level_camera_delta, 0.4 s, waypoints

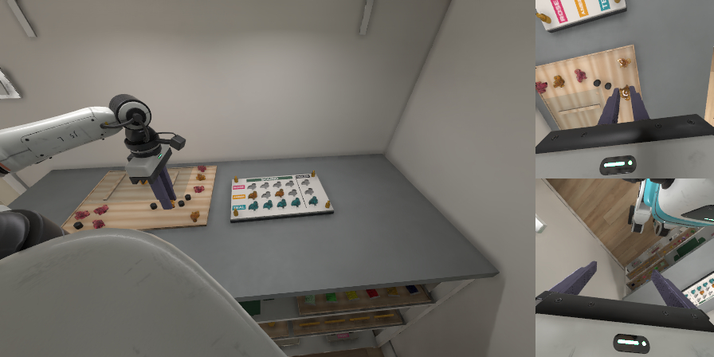R 321 103 -81, 0 100 0, -73 0 68, 128. L -283 413 407, 0 100 0, 3 0 -100, 23. Base. Head 43 39. Camera 486, 0 63 78, 100 0 0

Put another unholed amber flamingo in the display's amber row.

R500500500 L568495518500562500477 B500500500
